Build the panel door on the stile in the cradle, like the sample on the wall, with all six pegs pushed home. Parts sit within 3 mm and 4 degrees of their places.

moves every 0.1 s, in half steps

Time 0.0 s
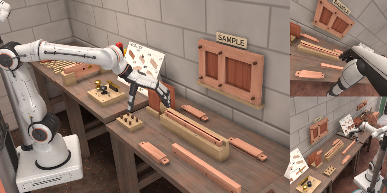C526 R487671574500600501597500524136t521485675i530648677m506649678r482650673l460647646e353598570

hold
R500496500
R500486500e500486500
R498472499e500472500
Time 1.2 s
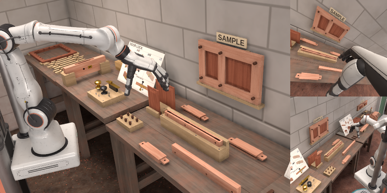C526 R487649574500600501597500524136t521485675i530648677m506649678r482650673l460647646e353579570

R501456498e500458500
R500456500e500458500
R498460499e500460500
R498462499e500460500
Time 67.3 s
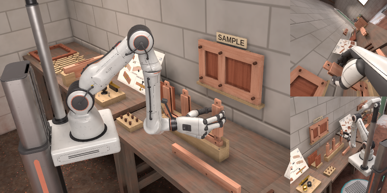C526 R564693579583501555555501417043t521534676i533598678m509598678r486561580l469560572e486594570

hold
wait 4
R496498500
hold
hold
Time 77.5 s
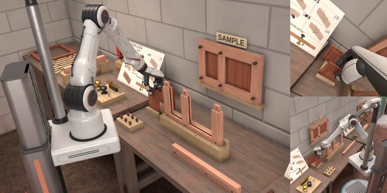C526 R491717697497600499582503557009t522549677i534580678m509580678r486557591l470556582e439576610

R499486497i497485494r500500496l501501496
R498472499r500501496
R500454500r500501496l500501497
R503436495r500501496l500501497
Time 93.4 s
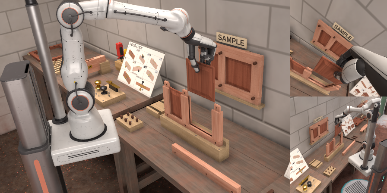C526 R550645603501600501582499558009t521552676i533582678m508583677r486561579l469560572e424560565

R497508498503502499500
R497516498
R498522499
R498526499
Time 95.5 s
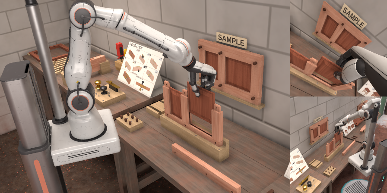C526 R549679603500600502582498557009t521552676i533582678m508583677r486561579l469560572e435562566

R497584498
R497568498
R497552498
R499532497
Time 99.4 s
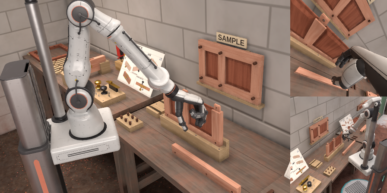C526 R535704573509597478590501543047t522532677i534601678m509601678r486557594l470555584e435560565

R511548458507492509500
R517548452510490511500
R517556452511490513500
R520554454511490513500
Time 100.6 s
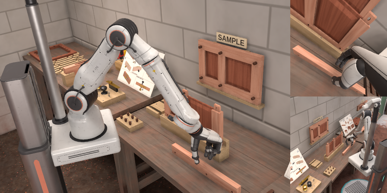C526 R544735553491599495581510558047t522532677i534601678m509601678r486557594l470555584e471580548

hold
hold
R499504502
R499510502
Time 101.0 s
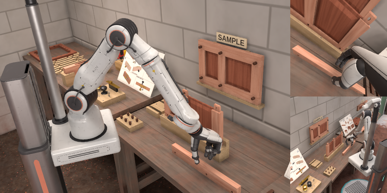C526 R544735553491599495581510558047t522532677i534601678m509601678r486557594l470555584e471581548

R500518500
R500524500
R498528499
R497528501
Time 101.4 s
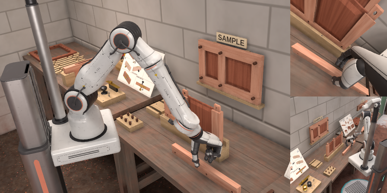C526 R544740554491599495581510558047t522532677i534601678m509601678r486557594l470555584e475584547

R498522499
R500518500498500499500
R500510500
hold
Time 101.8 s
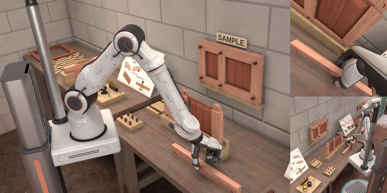C526 R544745553491599494581511558047t522532677i534601678m509601678r486557594l470555584e478587546

hold
hold
hold
Rt500506500i500494500m500495500
hold
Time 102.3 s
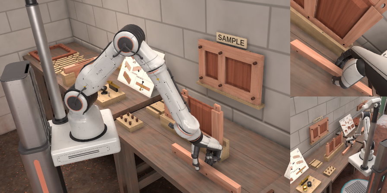C526 R544745553491599494581510558045t522533677i534600678m509600678r486557594l470555584e478586546

Rt500506500i500494500m500495500
Rt500505500i500494500m500495500
Rt500505500i500494500m500495500
Rt499505500i500494500m500495500
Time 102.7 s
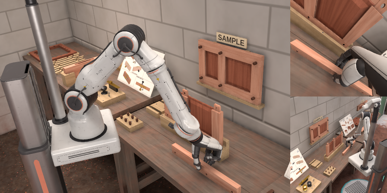C526 R544745553491599494581510558028t522542677i534590678m509592678r486557594l470555584e478586546

Rt499505500i500493500m500495500
Rt500505500i500493500m500495500
Rt500500499i500499499m500495500
Rt500506498i499494498m500498499
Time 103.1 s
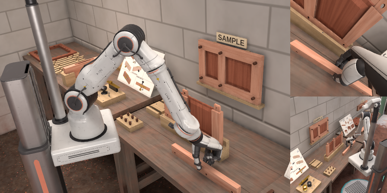C526 R544745553491599494581510558024t521542677i534587679m509587678r486557594l470555584e477586546

Rt501519495i498490497m500494497r500501497l500500498
Rt503530491i498485496m500490495r500500496l501500496
R498494499t503533489i497484495m499488495r500500496
R497488501i497482494m499487494r500500496l501501496
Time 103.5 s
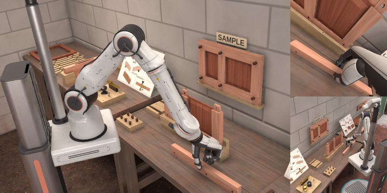C526 R544744553491599494581510558020t521545677i534587679m509587678r486557590l470556581e477586546

R499472502r500500496l501501496
R499450502t504530489r500500496
R500436500500492500500r500501496l500501497
R497436501497478501500r499501496l500501497
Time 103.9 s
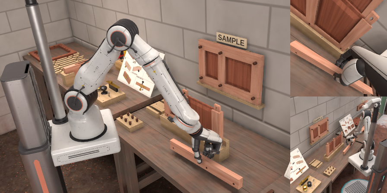C526 R544736554492599494579510560020t521546676i534586679m509587678r487557585l470557577e472581548

R497440501495466501500
R496444502494456503500r499501497l500501497
R499444502490450506500
R498444499486444508500
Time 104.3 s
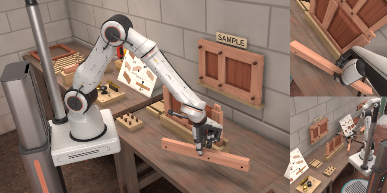C526 R544722553494599485553516583020t521546676i534586679m509587678r486558581l469558573e467577550

R499440497485440510500r500502498l500501499
R501438498485440510500
R505436499485440510500
R508434498482440510500
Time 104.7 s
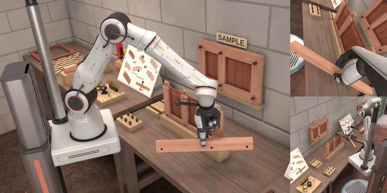C526 R545709552498596471510529595020t521546676i534586679m509587678r486560580l469559572e466576553

R511432497482442510500
R514426499482440510500
R517420503482440510500t505530490m499486494r499502499
R519414507483440509500
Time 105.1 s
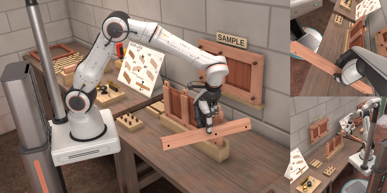C526 R549693552508592461467540586020t521546676i534586679m509587678r486561579l469559572e467575558

R520402509487440506500
R524388510490440506500
R529388522495442504500
R534400548501444503500
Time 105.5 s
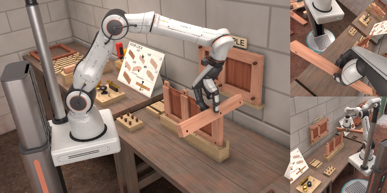C526 R555670556524590464433542561020t521546677i534586679m509587678r485561579l469559572e465574563

R529426570503442506500
R511462585502440513500
R493488591503440518500
R480494593505442519500
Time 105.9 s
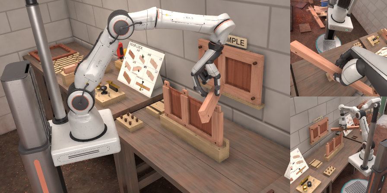C526 R558663573528593477411535531020t521546677i534586679m509587678r485561579l469559572e469577570

R471492592505442519500
R465492595504440521500
R462492593504442521500
R461494595507442520500
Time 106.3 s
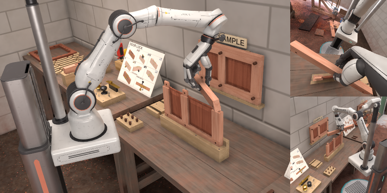C526 R549662596520598493403519484020t521546677i534586679m509587678r485561579l469559572e470579579

R456498595507442520500
R455504589506444522500
R458512580505450519500
R466524561504462514500
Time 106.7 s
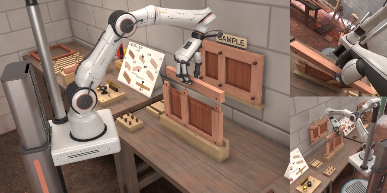C526 R540664615507600502415507448020t521546677i534586679m509587678r485561579l469559572e469581589

R476528537504476509500
R489524515
R497514498
R499504495
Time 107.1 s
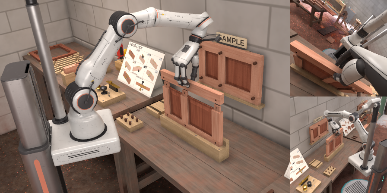C526 R538669619504600504419505442020t521546677i534586679m509587678r485561579l469559572e469583592

hold
hold
hold
hold
hold
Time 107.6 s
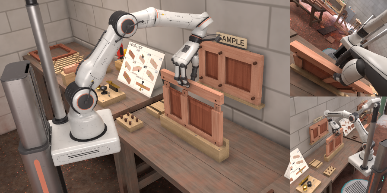C526 R538669619504600504419506442020t521546677i534586679m509587678r485561579l469559572e469583591

hold
R498500496498502499500
R500502496
R499504497498502499500
R499504497498502499500
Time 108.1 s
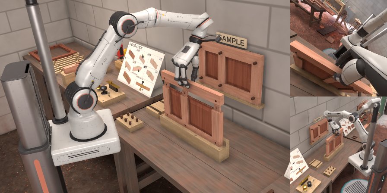C526 R538670618505600503418505443020t521546677i534586679m509587678r485561579l469559572e470583592

R498506496
R498506496
R499506497
R499508497
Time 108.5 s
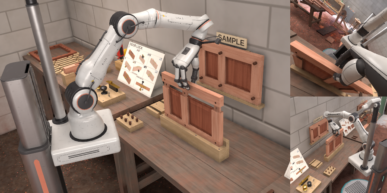C526 R538672618505600502418505444020t521546677i534586679m509587678r485561579l469559572e470583592

R498510499
R497508498
R498504496
hold
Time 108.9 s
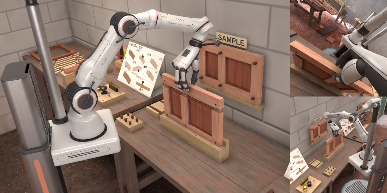C526 R538674618505600502418505444020t521546677i534586679m509587678r485561579l469559572e470584592

hold
hold
R498504499
R498512499
R499520497
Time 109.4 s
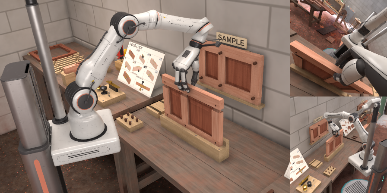C526 R538676618505600502418505444020t521546677i534586679m509587678r485561579l469559572e471584592

R498520496
R498516496
R498510499
R498504499
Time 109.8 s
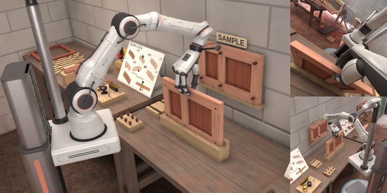C526 R538680618505600502418505444020t521546677i534586679m509587678r485561579l469559572e471585593

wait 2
R499504497t503515496i498490497m500493497
Rt501500500i500499500m500499500
R498502496t500499500i500501500m500501500
R497500498t500499500i500502500m500502500
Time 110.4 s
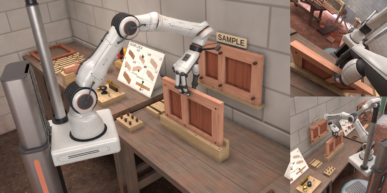C526 R538680618505600502418505444024t521543677i534588679m509588678r485561579l469559572e471585593

R498490499t500499500i500503500m500503500
R498476499t500498500i500503500m500503500
R498456496t500492499i500509499m500508500r500498505l501498504
R498440496t500493500l500498504
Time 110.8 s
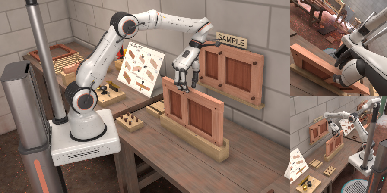C526 R538674618505600502418505443035t521538677i534594679m509594678r485560582l469558574e470584592

R499442497r500497510l501497508
R498456499t500499500r500499506l500499505
R498476499r500500505l501500504
Ri500499500r500500503l501500502
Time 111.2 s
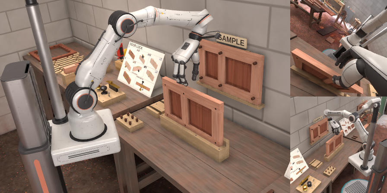C526 R538666618505600502418506443040t521536677i534598678m509597678r485559590l469557581e469582591

R499500497r500500503l501500502
Rl501500502
Rr500499502l501500502
B494502500
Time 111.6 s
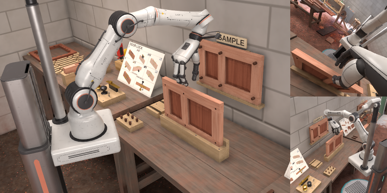C526 R538666618505600502418505444040t521536676i534597678m509597678r486558592l470556583e469582591

Rr500499502l500499502 B483506500
B471510500
B460514499
Rl501500500 B452517499
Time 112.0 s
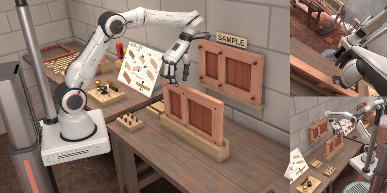C526 R526666619505600502418505444040t521536676i534597678m509597678r486557594l469555585e457582592

B445519499
B441520500
B439521500
B440521499
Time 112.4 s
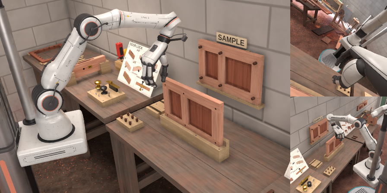C526 R497666622505600502418505444040t521536676i534597678m509597678r486557594l470555585e431582595

B443520499
B449517500
B457515500
B466512499
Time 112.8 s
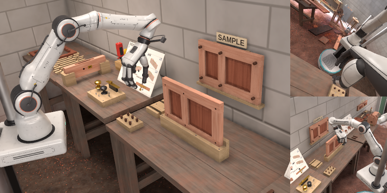C526 R474666624505600502417506444040t521536676i534597678m509597678r486557594l470555585e407582597

B477508499
B489504500
hold
hold
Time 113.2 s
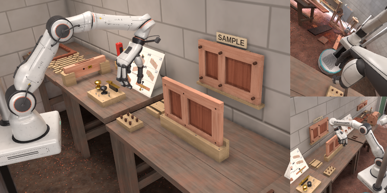C526 R470666625505600502417506444040t521536676i534597678m509597678r486557594l470555585e401582598

hold
hold
R489508503503510499500t500501500i500498500m500499500
R482522510507520500500t500505500i500495500m500495500
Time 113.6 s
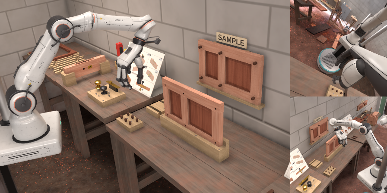C526 R469668626505600503415506448039t521536676i534596678m509597678r486557594l470555585e401582598

R473542522513534498500i500495500
R466554531515546497500t500504500i500494500m500495500
R463558536517552498500t500504500i500495500m500495500
R464556537518552501500t500504500
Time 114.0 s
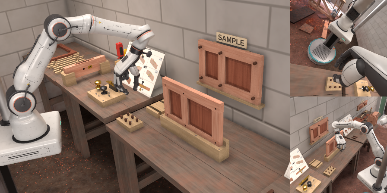C526 R462680633509599511402511481026t521542676i534589678m509590678r486557594l470555585e399580595

R466556538518552501500t501500500m500499500
R468556539518552501500t501504499i499497499m500498499r500500498l500500499
R467554541518550501500t500501500i499500500m500499500r500500499l501500500
R469552542518550501500t500502500i500499500m500498500l500500499
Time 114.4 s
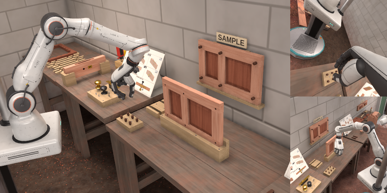C526 R456692643514597518403510520021t522545676i533587678m509588678r486557593l470555584e397577592

R470550543516552500500t500504499i500498499m500498499r500501497l500501498
R471550541515552502500t499500500i500501500m500501500r500500501l500500501
R471550541515550502500m500501500
R472550544515552502500t500498501
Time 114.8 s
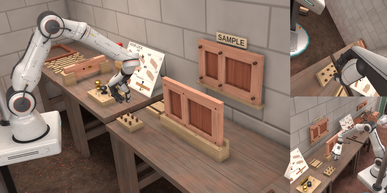C526 R451704653520596520418505557021t521545676i533588678m509588677r486557594l470555585e394575591

R472546544513552501500
R472544544512552500500
R472542544511554502500
R475540543508554502500
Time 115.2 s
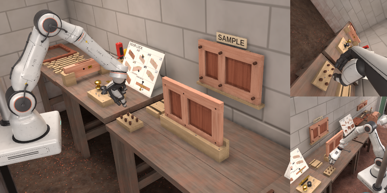C526 R446714662526595516447500585021t522545677i533588678m509588677r486557594l470555585e391574593

R478536538506552501500
R481532533506546501500
R483526529503542502500
R486522529502538504500
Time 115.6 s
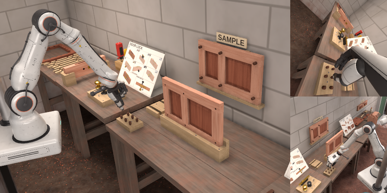C526 R442720669528596509476498597021t522545677i533588678m509588677r486557594l470555585e388574597

R487520527501536503500
R489520523500534504500
R490520522500532504500
R491520520500530504500
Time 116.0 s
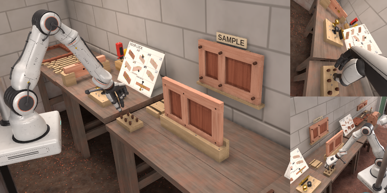C526 R440726674524597500505499600021t522545677i533588678m509588677r486557594l470555585e386575603

R493526517500526504500
R496532511501520503500
R497528505500510500500
R497520501
